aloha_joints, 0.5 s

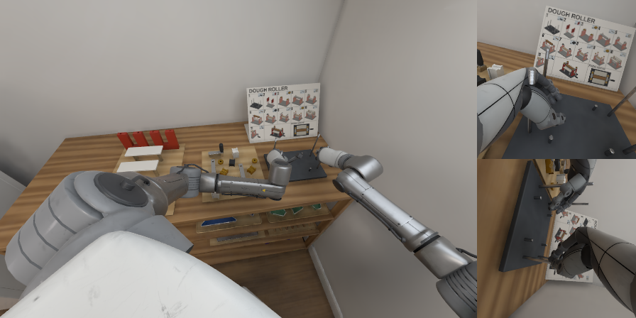R joints 54 22 -65 75 37 -24 -40, 797 50 109, 78 7 -62, -8 100 1, 0, tips 20 56 129, 27 64 138, 4 62 139, -12 56 133. L joints 31 32 -57 92 -15 -78 150, 716 205 69, 68 -25 -69, -37 -93 -3, 28, tips 15 -28 135, 25 -72 135, 6 -72 135, -11 -72 131. Torso joints 852. Base. Head 36 47. Camera 120 47 690, 55 40 -73, 59 -81 0
[0.539, 0.562, -0.991, 1.609, -0.267, -1.369, 2.612, 0.27, 0.015, -0.028, 0.135, 0.025, -0.072, 0.135, 0.006, -0.072, 0.135, -0.011, -0.072, 0.131, 0.940, 0.388, -1.126, 1.302, 0.654, -0.419, -0.703, 0.00, 0.020, 0.056, 0.129, 0.027, 0.064, 0.138, 0.004, 0.062, 0.139, -0.012, 0.056, 0.133, 0.852, 0.000, 0.000, 0.000, 0.630, 0.819]

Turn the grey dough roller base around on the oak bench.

[0.554, 0.636, -0.978, 1.594, -0.175, -1.178, 2.535, 0.24, 0.015, -0.031, 0.134, 0.025, -0.071, 0.135, 0.006, -0.072, 0.135, -0.011, -0.072, 0.131, 0.846, 0.393, -1.049, 1.401, 0.480, -0.513, -0.620, 0.00, 0.024, 0.087, 0.108, 0.018, 0.028, 0.120, 0.005, 0.041, 0.126, -0.011, 0.045, 0.128, 0.852, 0.000, 0.000, 0.001, 0.628, 0.819]
